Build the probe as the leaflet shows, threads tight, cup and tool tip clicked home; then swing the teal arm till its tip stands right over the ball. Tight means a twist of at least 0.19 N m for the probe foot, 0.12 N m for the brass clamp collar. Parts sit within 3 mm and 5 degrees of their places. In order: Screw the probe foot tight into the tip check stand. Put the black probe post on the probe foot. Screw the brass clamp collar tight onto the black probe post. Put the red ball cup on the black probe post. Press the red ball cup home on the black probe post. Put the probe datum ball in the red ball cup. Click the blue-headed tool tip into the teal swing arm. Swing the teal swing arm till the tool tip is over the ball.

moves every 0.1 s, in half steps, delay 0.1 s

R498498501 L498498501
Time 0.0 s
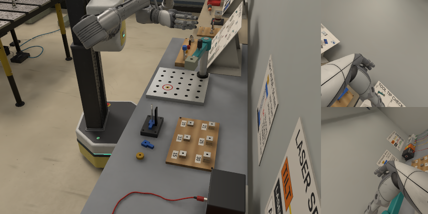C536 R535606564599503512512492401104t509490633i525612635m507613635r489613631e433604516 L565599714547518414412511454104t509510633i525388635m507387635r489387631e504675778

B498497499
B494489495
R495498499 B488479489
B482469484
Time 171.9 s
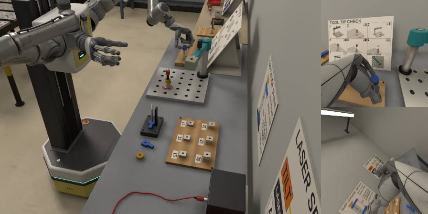C536 R467606482599503490490492401104t509490633i525612635m507613635r489613631e356605458 L533666612512586451403500477017t516475622i518431624m507453580r489456571e477595711

Lt501495500i500505500
Lt500497499i500503498
Lt501489497i502512494m500500498r500500498
Lt502480493i504519489m500500496r500500497
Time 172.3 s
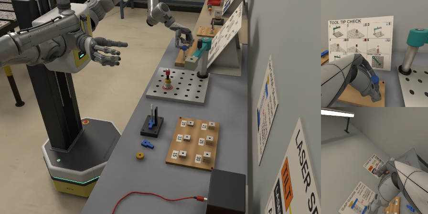C536 R467606482599503490490492401104t509490633i525612635m507613635r489613631e356605458 L533666611512586451403500477012t516472622i518433624m507453580r489456571e477595711

Lt502477493i504521489r500500497
Lt502477492i504521489m500500497r500500497
Lt502478493m500500497r500500497
L498496502t501481494i502519490m500500497r500500497
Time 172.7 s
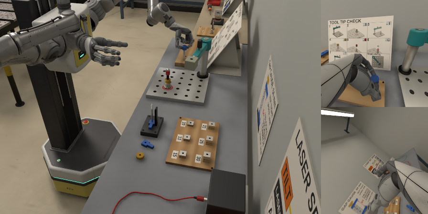C536 R467606482599503490490492401104t509490633i525612635m507613635r489613631e356605458 L533666611512586451403500477010t516470622i520434623m507453575r489456567e477595711

L498484502t501486496i502514494m500500497r500499497
L498468502t500491498i500510496m500500497r500499497e490478499
L498456502t500491498m500500497r500499497e486470497
L498450500500502500500t501489497i501511495m500500497r500499497
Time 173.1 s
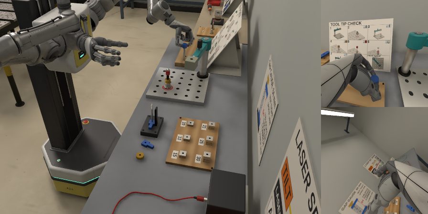C536 R467606482599503490490492401104t509490633i525612635m507613635r489613631e356605458 L533661611512586451403500477011t516471622i519434624m507453571r489455563e476593711

L498446498t501486496i502513494m500499497
L499438490500502500500t502484495i503515492r500499499
L499432468500504500500t502482494i504518491r500499499
L499428444500508500500t502479493i504519489e502454454
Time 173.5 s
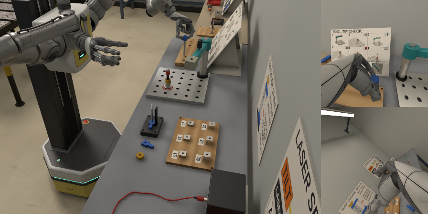C536 R467606482599503490490492401104t509490633i525612635m507613635r489613631e356605458 L533651610511586451402500478011t516471622i518434623m507452568r489454561e472587711

L501430426502512500500t502478492i502521488e507452439
L500436416502514500500t502478493e512460433
L500444412500516500500t502478492e516468430
L502450409498516500500t503478493i501521488e517472426
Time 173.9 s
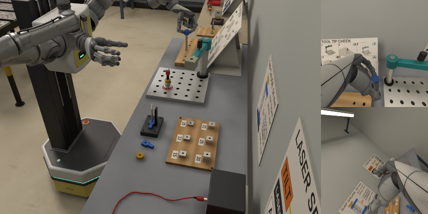C536 R467606482599503490490492401104t509490633i525612635m507613635r489613631e357605458 L534636593506587451401499487010t516470622i522435623m507452568r489454560e474578700

L502452409500516500500t503478493e515476424
L502450409500518498500t503478492e513480425
L500450408498520498500t503477492e511484425
L500450410498518500500t503477492
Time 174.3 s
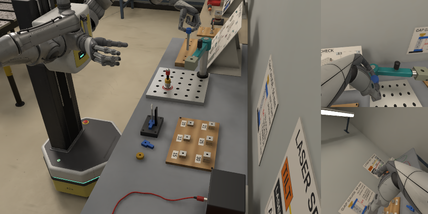C536 R467606482599503490490492401104t509490633i525612635m507613635r489613631e357605458 L534626572499587450400499501011t516470622i518435623m507452568r489454560e477572684

L502450409500518500500t503477492
L502450409500518498500t503477492
L502452409498518498500t503477492
L502452409498516498500t503477492e508506411
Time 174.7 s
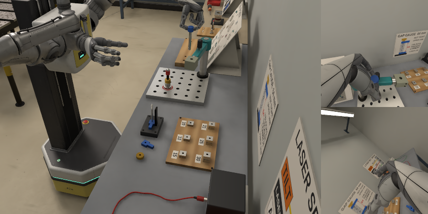C536 R467606482599503490490492401104t509490633i525612635m507613635r489613631e357605458 L534616552491587451401498515011t516470622i518435623m507452568r489454560e479570667

L502452409498514500500t503477492e504508405
L502454409498514498500t503477492i504521489e501516401
L501468418500510498500t503477492e502524405
L500486430500508498500t503477492e501526418
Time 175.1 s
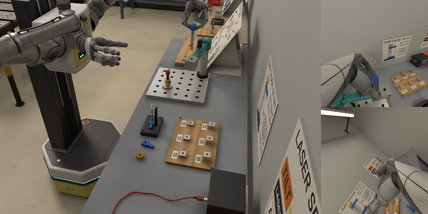C536 R467606482599503490490492401104t509490633i525612635m507613635r489613631e357605458 L535606532485587452404498526011t516470622i520435623m507452568r489454560e480572647

L502506454t503478492i503521488e501522446
L500518480498502498500e506518475
L500514498e505512491
Le502506496
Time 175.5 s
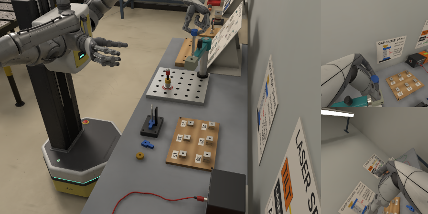C536 R467606482599503490490492401104t509490633i525612635m507613635r489613631e357604458 L535608523484587453405498530011t516470622i518435623m507452568r489454560e480576635

L498496502498500500500
L498496502
hold
L498498504
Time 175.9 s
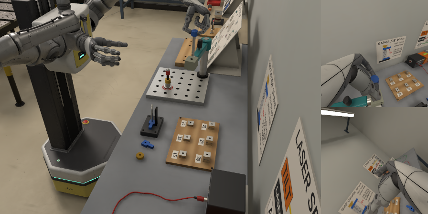C536 R467606482599503490490492401104t509490633i525612635m507613635r489613631e357605458 L535608522484587453405499530011t516470622i518435623m507452568r489454560e480576635

hold
Lt503477492
Lt503477492
Lt503478492
Lt503478492
Lt503478492
Lt503477492
L497496506t503477492
Lt503478492
Lt503478492
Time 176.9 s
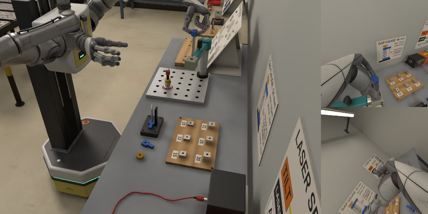C536 R467606482599503490490492401104t509490633i525612635m507613635r489613631e357605458 L535608523484587452405499530011t516470622i518435623m507452568r489454560e480576636

Lt503477492
Lt503477492
L498500502t503478492
L496504502496500498500t503478492
L494508505494500499500t503477492
L494510505494500499500t503477492
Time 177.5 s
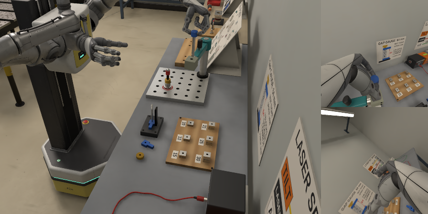C536 R467606482599503490490492401104t509490633i525612635m507613635r489613631e357605458 L535609523485586451405500530011t516470622i518435623m507452568r489454560e480576637

L494510505t503477492
L496510502t503478492
L496508502t503478492
L498508502t503477492
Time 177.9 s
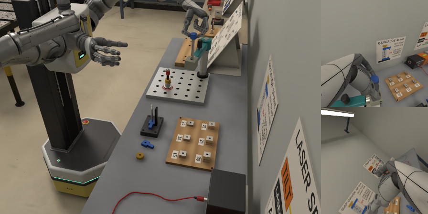C536 R467606482599503490490492401104t509490633i525612635m507613635r489613631e357605458 L534612523485585449404501530011t516470622i518435623m507452568r489454560e481577639

L498512504t503477492i504521489
L500516504t503477492
L500498502t503478492
Lt503478493
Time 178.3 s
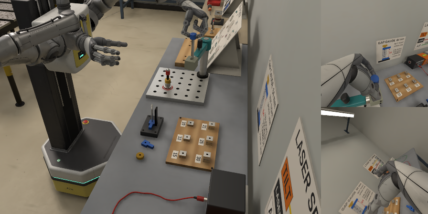C536 R467606482599503490490492401104t509490633i525612635m507613635r489613631e357605458 L534612523485585449404501530010t516470621i520435623m507452568r489454560e482577639

Lt503478492
Lt503478492
Lt503478492i502521488
hold
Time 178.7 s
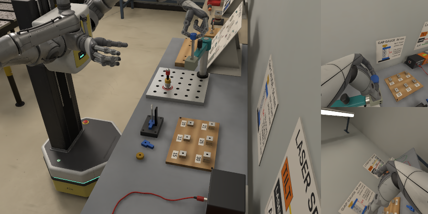C536 R467606482599503490490492401104t509490633i525612635m507613635r489613631e357605458 L534612523485585450404500530010t516470621i521435623m507452568r489454560e482577639

hold
L498502504
L498506504498500500500
L500510504
L500514504
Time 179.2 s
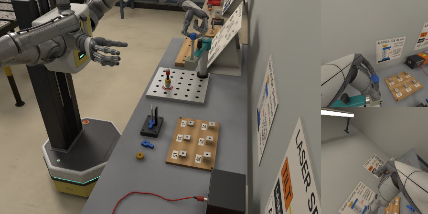C536 R467606482599503490490492401104t509490633i525612635m507613635r489613631e357605458 L534612523485584449404501530011t516470621i521435623m507452568r489454560e482577639

L500498502
hold
hold
hold
